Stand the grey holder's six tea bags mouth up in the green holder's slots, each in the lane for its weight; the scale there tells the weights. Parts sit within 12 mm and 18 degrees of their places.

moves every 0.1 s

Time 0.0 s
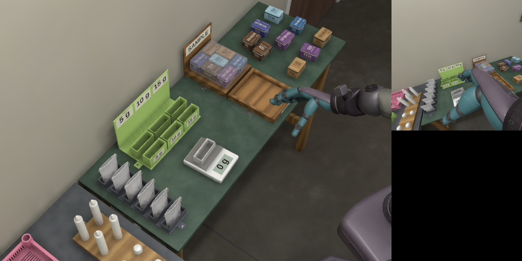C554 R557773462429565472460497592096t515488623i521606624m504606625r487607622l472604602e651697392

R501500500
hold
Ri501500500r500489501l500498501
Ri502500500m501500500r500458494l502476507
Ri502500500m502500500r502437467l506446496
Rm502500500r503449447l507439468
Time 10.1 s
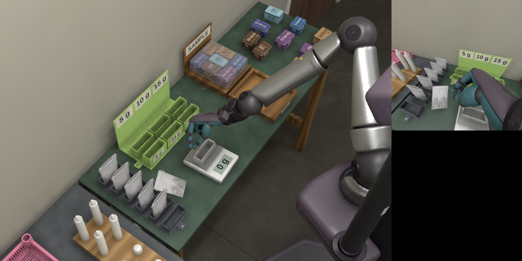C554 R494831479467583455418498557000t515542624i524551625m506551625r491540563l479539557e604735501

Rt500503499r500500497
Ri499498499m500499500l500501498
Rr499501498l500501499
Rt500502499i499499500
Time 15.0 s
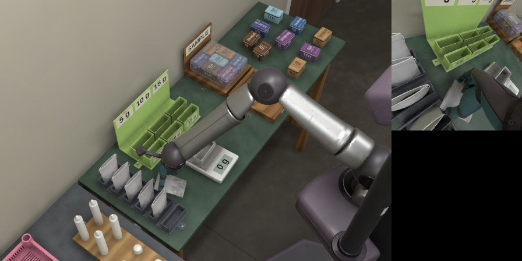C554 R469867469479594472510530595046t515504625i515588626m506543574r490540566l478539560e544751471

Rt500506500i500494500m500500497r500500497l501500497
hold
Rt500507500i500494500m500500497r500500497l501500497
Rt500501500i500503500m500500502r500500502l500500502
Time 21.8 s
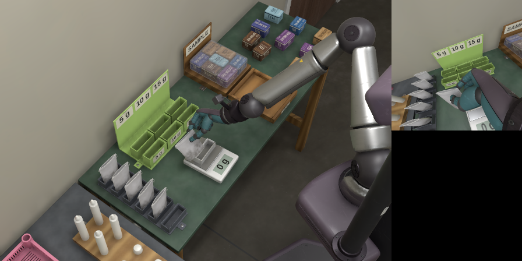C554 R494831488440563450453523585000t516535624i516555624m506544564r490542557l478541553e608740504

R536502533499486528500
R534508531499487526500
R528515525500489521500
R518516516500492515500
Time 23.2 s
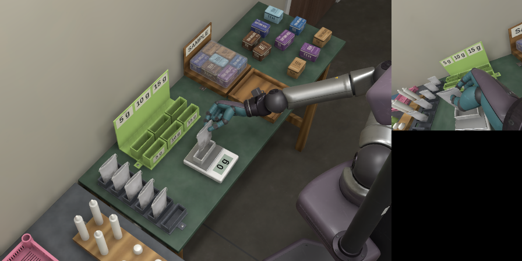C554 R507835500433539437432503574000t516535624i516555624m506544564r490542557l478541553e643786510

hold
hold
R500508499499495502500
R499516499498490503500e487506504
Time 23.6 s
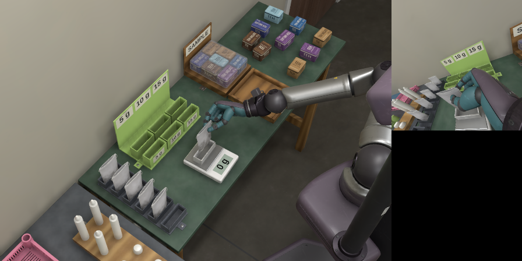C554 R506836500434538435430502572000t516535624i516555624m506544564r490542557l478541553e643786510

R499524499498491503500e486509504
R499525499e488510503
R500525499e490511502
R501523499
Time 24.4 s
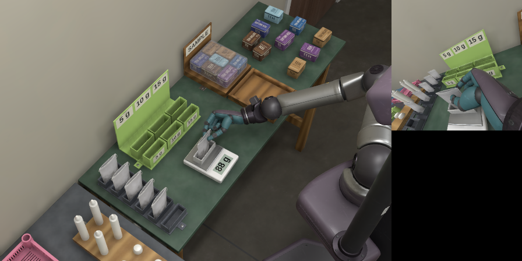C554 R506848500438535430426502567000t516535624i516555624m506544564r490542557l478541553e638792511

hold
hold
Rt500502500i500498500
Rt500499500i500499500
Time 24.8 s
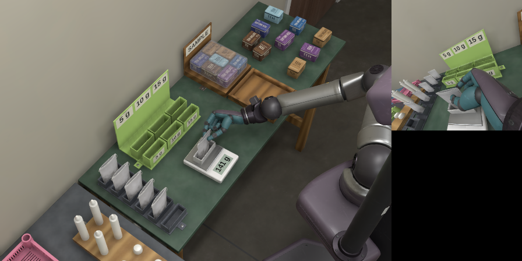C554 R506848500438535430426502567000t516535624i516555624m506544564r490542557l478541553e638792512

Rt500498500i500502500
Rt500496500i500504500
Rt499492500i499510500m500500502r500500502l500500502
Ri499510501m500498504
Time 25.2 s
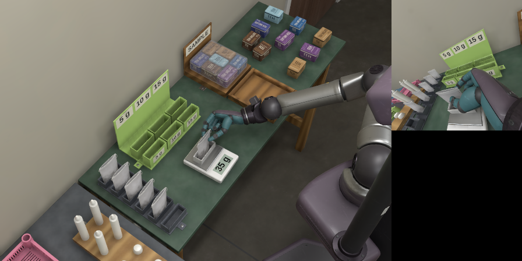C554 R506848499438535430426502567009t516529624i516562624m506544565r490542558l478541553e638792511

Rm500498505r500498506l501497503
Ri500504501m500498504l501498503
Ri500502500m500499504r500500503l500500503
Rm500500502r500500502l500500503
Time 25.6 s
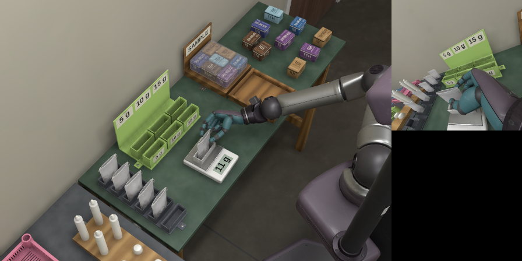C554 R506848499438535430426502567014t515526624i516568625m506542571r490541563l478540557e638792511

Rm500500502r500500502
Ri499500500m500501502
Rr500500502l500500501
Rr500500501
Rm500501502
R500498499
R500496499e496491502
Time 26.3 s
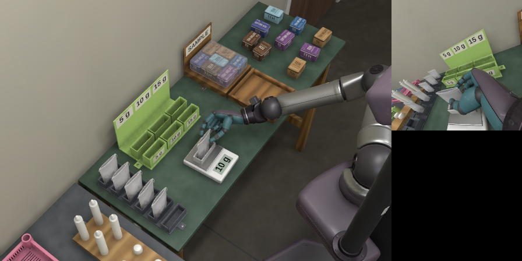C554 R506848499438535430426502567015t515526624i515569625m506543574r490540566l478539559e638792512

R500493499e497489502
R501491499e498485502
R501489500501499499500e497484502
R501487500503499498500
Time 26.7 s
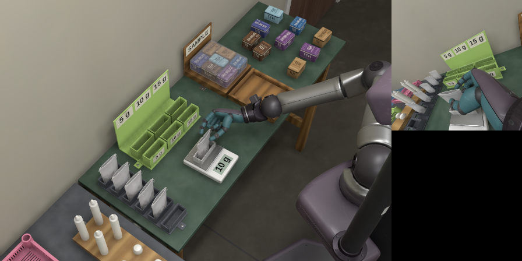C554 R506845499438536430426502567015t515526624i515569625m506543574r490540566l478539559e637788512

R499485499507497495500
R499483498512496492500e480446503
R498482496515495490500e473432500
R497482495516495489500
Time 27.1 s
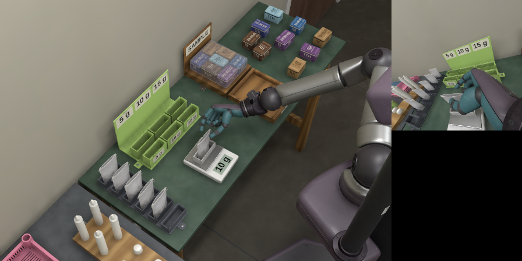C554 R506841499444548432423500564015t515526624i515569625m506543574r490540566l478539559e632772513

R496484494516495488500
R496484493517494488500
R496486493517494488500
R496487492517494488500
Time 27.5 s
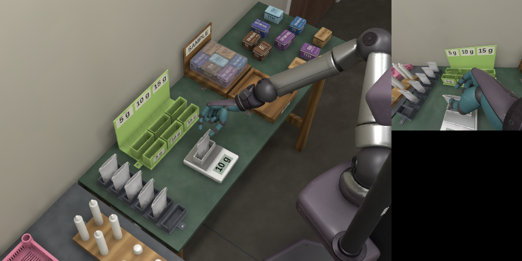C554 R505836498456567440419500559015t515526624i515569625m506543574r490540566l478539559e621751509

R497490493516495488500
R497491494516495489500
R498494497511496493500
R499496499506498496500
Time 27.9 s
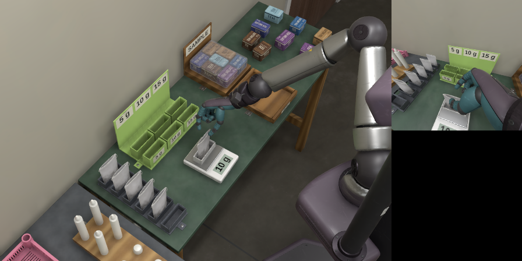C554 R504834496469582452416500554015t515526624i515569625m506543574r490540566l478539559e610734501

hold
hold
hold
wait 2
Rt500499501i500502501m500500501
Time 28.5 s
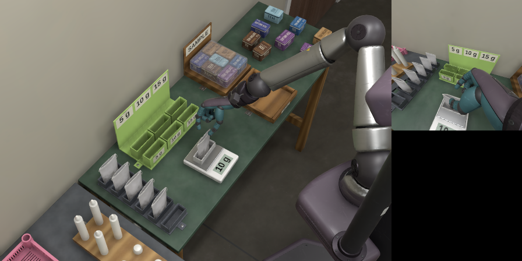C554 R504834496470583453416500554015t515526624i515569625m506543574r490540566l478539559e608733500

Rt500491502i500510502m499501509
Rt500478502i501522501m498515534
Rt500470500i504527500m498537547
Rt500471497i508525497m499557538
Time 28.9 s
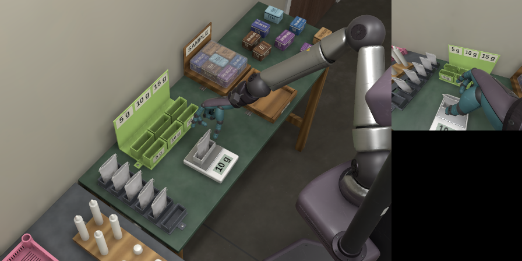C554 R504834496470583453416500554065t515500626i517595627m504566617r490540566l478539559e608733500

Ri506516497m501543517
Ri505507498m502525502
Rm502512499
Rm501508500
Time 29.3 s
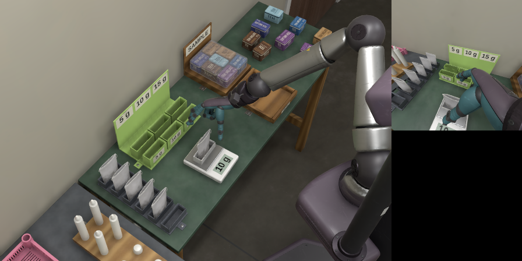C554 R504834496470583453416500554096t515488623i524606624m506604625r490540566l478539559e608733500

R501500499t500511501i500488501m500488500
R501501499i500488501m500488500
R501502499t500515501i500487500m500489500
R502502499t500512500i500489500m500488500
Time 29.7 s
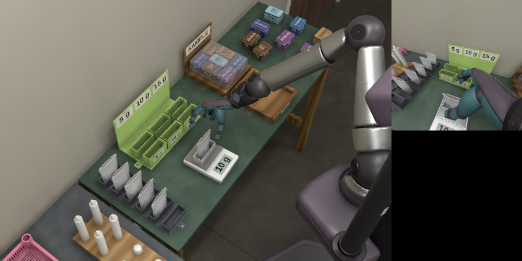C554 R504835496470583453416500554075t515502624i524591625m506592625r490540566l478539559e608733500

R501503499t500513500i500488500m500488500
R501503499t500513500i500488500m500488500
R501503500t500512500i500489500m500488500
R501503500t500510500i500488500m500488500
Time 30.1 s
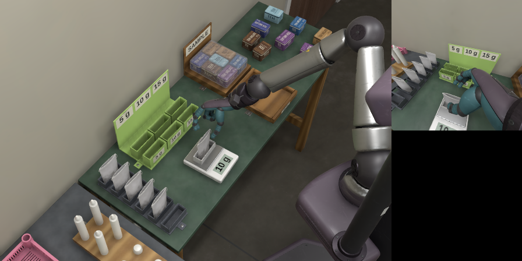C554 R504836496470583453416500554044t515517624i524576626m506576625r490540566l478539559e609734501

R501503500t500509500i500489500m500489500
R501503499t500508500i500494500m500495500
R501503499t500500499
R501503500t500505499i500496499m500496499r500500498l501500498
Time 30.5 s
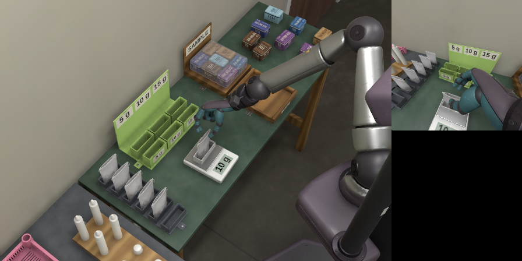C554 R504837496470583453416500554030t515524624i524568626m506568625r490540566l478539559e609736502

R501503500t500501500i500499500m500499500r500499500l501500500
R501502500t500505499i500497499m500497499r500500499l500500499
R501503499t500501500i500501500m500501500r500500501l500500501
R501503499t500502500i500498500m500499500
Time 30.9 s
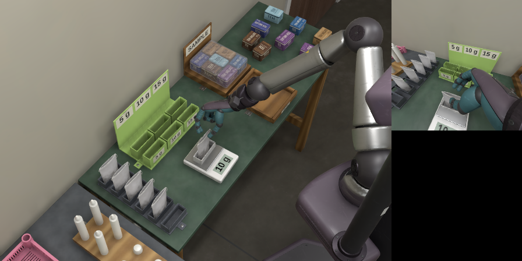C554 R504838496470583453416500554024t515527624i524566625m506566625r490540565l479539559e609737502

R501503499t500504500i500498500m500498500r500501498l500500498
R501503499t500498500i500501500m500501500r500500501l500500501
R501504499t500498500r500500501l500500501
R501506500t500498501
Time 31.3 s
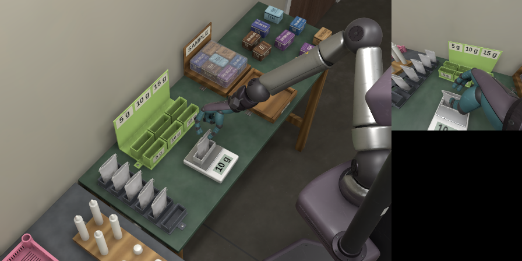C554 R504840496470583453416500554025t515527624i524566625m506567625r490540566l478539560e609738503

R501507500
R501509500
R502509499
R502509499501500500500
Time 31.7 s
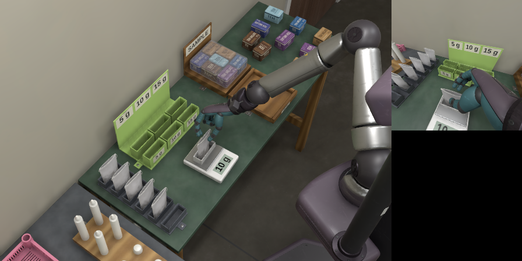C554 R504843496470583453416500554025t515527625i524567625m506567625r490540566l478539560e609741505

R501509499
R501509499
R501507500
R501504500
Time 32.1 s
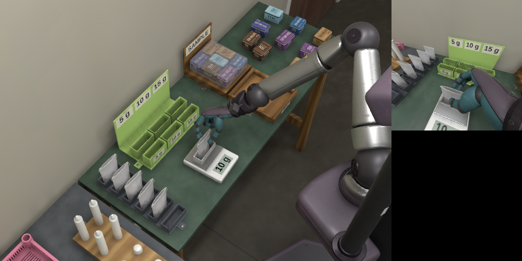C554 R504846496470583453416500554025t515527625i524567625m506567625r490540566l478539560e610745507

hold
R501500499
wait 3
R500500500t500506500i500496501m500496501
hold
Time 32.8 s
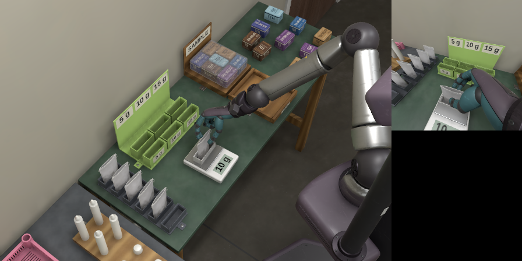C554 R504846496470583453416500554023t515528625i524566625m506567625r490540566l478539560e610746507

Rt500506500i500495500m500495500
Rt500505500i500493500m500494500
Rt500505500i500493500m500494500
Rt500505500i500494500m500494500
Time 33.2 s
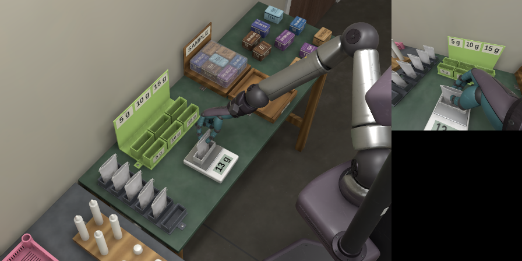C554 R504846496470583453416500554010t515535625i524559626m506560626r490540566l478539560e610746507

Rt500502499i500497499m500498499
R501498499t500507497i499497498m500498498r500500499l500500499
R501491499t501509497i499496498m500497498r500500497l501500497
R500480499
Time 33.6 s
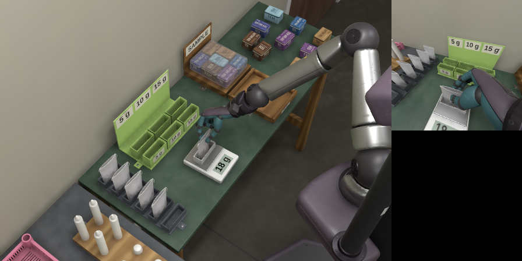C554 R504846496470583453416500554007t515536624i524557625m506559625r490540565l479539559e610745507

R497466501r500500497
R492458505r500500497l500500498
R478463515l500500498
R464475525500500501500r500500497l500500498
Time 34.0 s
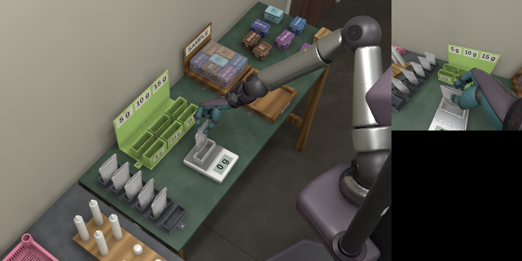C554 R501834498470583453416500554006t515537624i524557625m506558625r490540561l479539556e604732499

R453488533500501501500r500500497l500501498e451499490
R449496537500503501500e450512495
R448501538501504501500e450519497
R449502537501504501500r499501499l500501499e451523496
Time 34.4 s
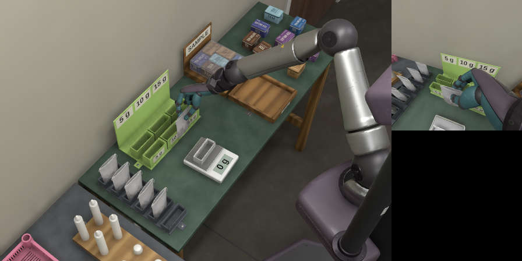C554 R484832510469583454417500556005t515537624i524557625m506558625r490540559l479540553e587733496

R450502536501504501500
R453503534501504501500
R463508527501504502500r500502499l500500499
R475513518501504502500e473524497
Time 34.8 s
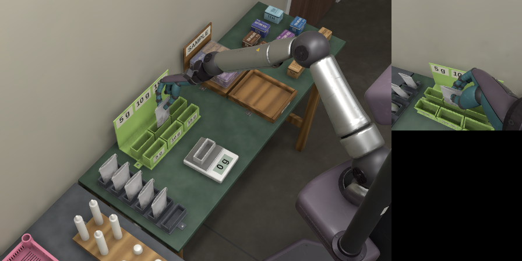C554 R468833522466583456419498559005t515537624i524557625m506558625r490541558l478541553e572742493

R489511509
R496506504
hold
hold
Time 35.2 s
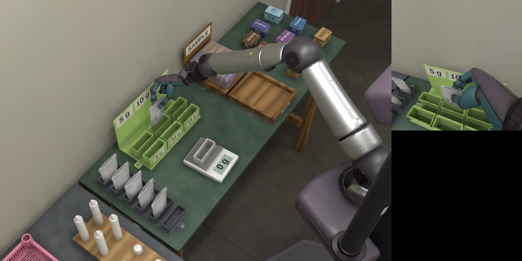C554 R464836525464583457421497561005t515537624i524557625m506558625r490543557l478541552e568746493

hold
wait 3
R503498500
hold
hold
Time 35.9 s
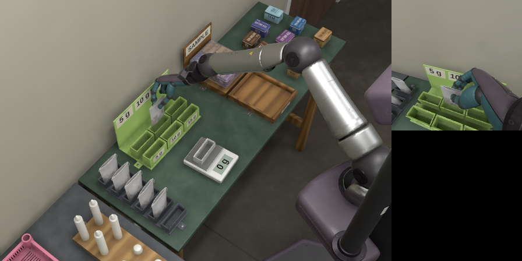C554 R465836525464583457421497561005t515538624i524557625m506558625r490543557l478541552e568746493

hold
R502501498501499499500
R503505497502499498500
R503511497502499498500
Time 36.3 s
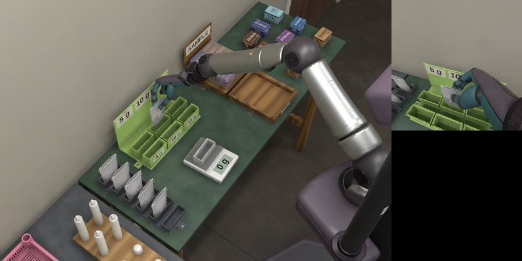C554 R465837524465584458420497560005t515538624i524557625m506558625r490543557l478541552e568746493

R503517498
R502526499
R502531500
R501531500500500500500
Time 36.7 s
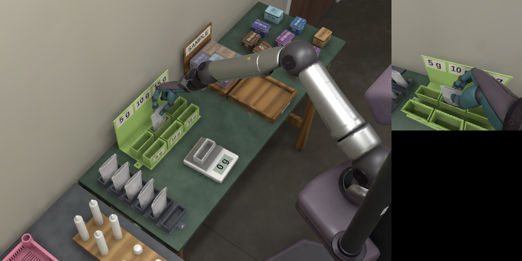C554 R465846524466584458420498560005t515538624i524557625m506558625r490543557l478541552e567750494

R501526500e499523509
R501516500
hold
hold
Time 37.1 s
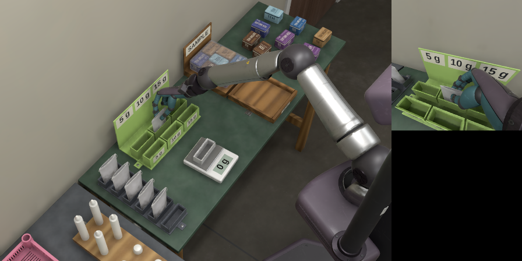C554 R465852524466584458420498560005t515538624i524557625m506558625r490543557l478541552e567756497

hold
R501500499t500504499i500497499
Rt500501500i500499500m500499500
Rt500499500i500501500m500501500
R502497499t500497500i500504500m500504500
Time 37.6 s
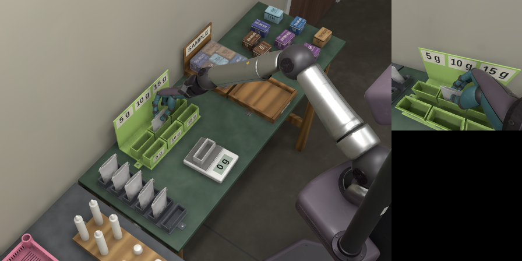C554 R465852524466584458420498560007t515536624i524558625m506559625r490543557l478541552e567756497

R502488499t500495500i500506500m500506500
R502476497t500493500i500507500m500506500r500500502l500499503
R502462488r500497504
R503455475i500502500r500497504
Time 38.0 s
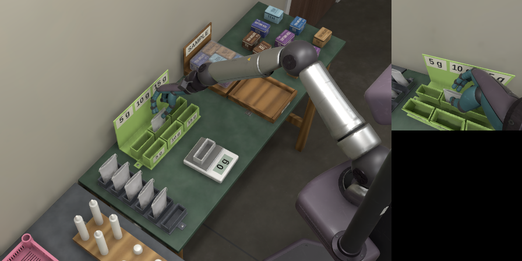C554 R465844522466584458420498560020t515529624i524565625m506565625r490541560l478540555e567751495

R504462459r500499503l501500502e510460484
R505475445r500500502e513467489
R505489435499499500500r500500502l500500502e514478495
R505497431r500500502l500500502e514487501
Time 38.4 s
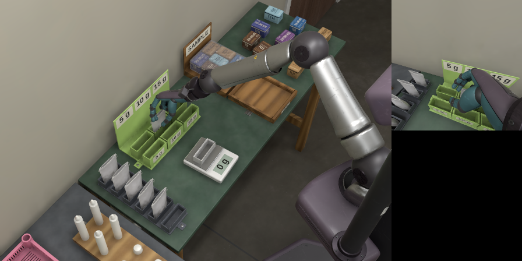C554 R466836504466584458420498560021t515529624i524565625m506565625r490540563l478540557e572738491

R505501430499499500500r500500502
R506502430499500500500r500500502l500500502
R506502430498500500500r500500502e512512515
R506502430l501500501e507518515
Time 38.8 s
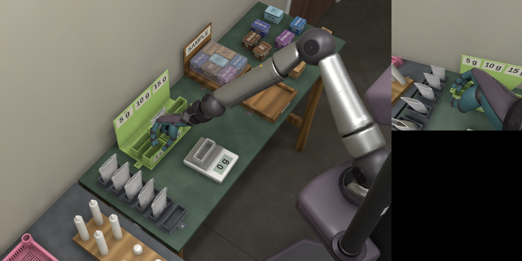C554 R468837480466584457420499560021t515529624i524565625m506565625r490540566l478540559e577739494

R505502430e501520512
R505502430499499501500l501499501e494521508
R505503431
R505504435498500501500
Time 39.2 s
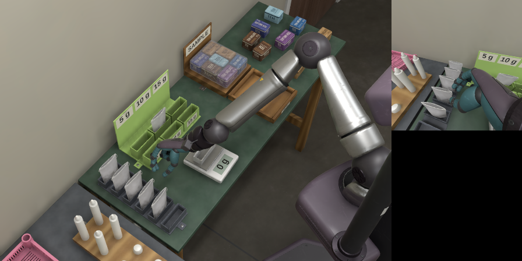C554 R469838457466583456420499559021t515529624i524565625m506565625r490540566l479539560e576746498

R504509448
R503513465
R502511482499500500500
R502506491
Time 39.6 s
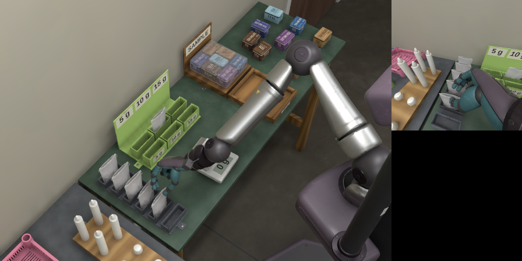C554 R470842445466582455420500560021t515529624i524565625m506565625r490540566l479539560e571753499

R502501497
hold
hold
R500505499500499500500
R498512497e493510500
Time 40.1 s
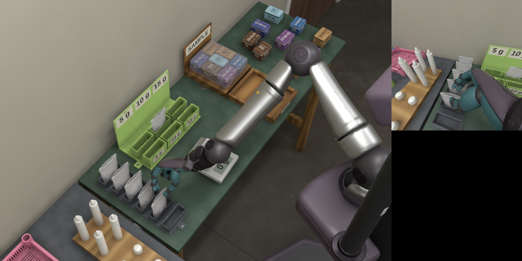C554 R470843445466582454420500559021t515529624i524565625m506565625r490540566l479539560e571754499

R498518496e492516501
R498521497500499500500
R500520499
R500516499t500505500i500495500m500495500
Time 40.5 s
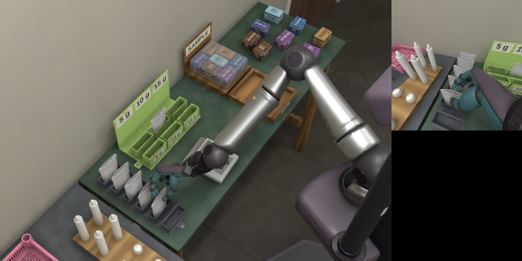C554 R469849444467582454419500558021t515529624i524565625m506565625r490540566l479539560e568761499

R501510499
R501506499t500505500i500494500m500495500
Rt500504500i500494500m500495500
Rt500504500i500494500m500495500
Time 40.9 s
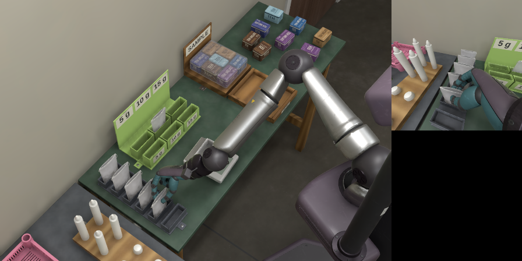C554 R469852444467582454419500558010t515534625i524558626m506560626r490540566l479539560e568764500

Rt499500500i499497500m500499500
Rt500505498i499498499m500498499r500500499l500500499
Rt501509497i499498498m500498498r500500497l500500497
R501498500l501500497
